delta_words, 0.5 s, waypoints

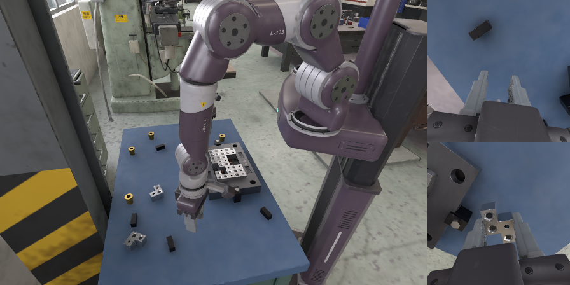R -36 575 905, -1 100 0, -86 -1 52, 43. L -43 562 420, 0 100 0, 35 0 94, 34. Base. Camera 649, 1 58 82, 100 -2 0

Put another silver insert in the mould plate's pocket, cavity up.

R right 27 up 28 near 87 tipnear 1 cw 53 close 10 L near 1 tipaway 0 B500500500
